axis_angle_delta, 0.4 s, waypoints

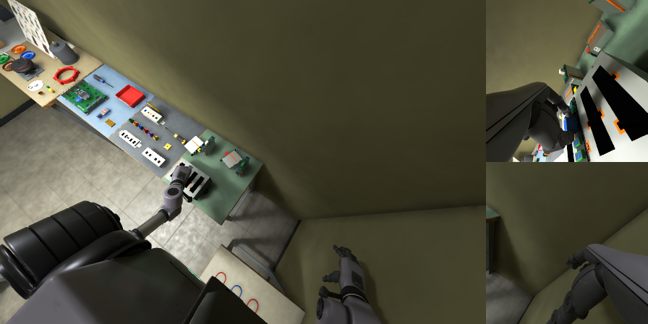R 284 -311 1120, 0 0 -100, 100 0 0, 96, tips 15 -12 123, 26 105 124, 5 106 125, -16 106 122, -40 102 103. L 237 454 954, 2 57 -82, -98 -16 -13, 8, tips 9 -29 123, 22 -59 124, 5 -45 63, -12 -43 56, -28 -41 51. Base. Camera 206 32 1809, 30 21 -93, 57 -82 0

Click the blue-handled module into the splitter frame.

right position: 0.0 0.0 0.0
left position: -0.2 0.2 0.3; rotation: -0.14 0.94 -0.30 1.0; gripper: 0.0; thumb: 1.0 -3.7 -1.6; index: -0.3 3.2 -1.8; middle: 0.0 0.0 0.0; ring: 0.0 0.1 0.0; little: 0.0 0.1 0.1
base: 0.0 0.0 0.0
